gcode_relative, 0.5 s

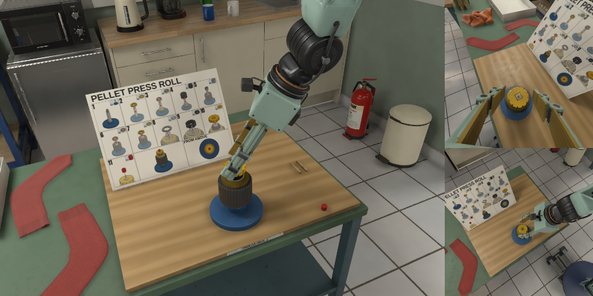R 730 350 196, 28 40 -87, 82 -58 0, 79. Camera 84 617 719, 77 -28 -57, -38 -92 -5

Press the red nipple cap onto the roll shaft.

G91 G1 X-32.9 Y-76.8 Z-7.3 A-0.9 B1.0 C-4.9 S42.1
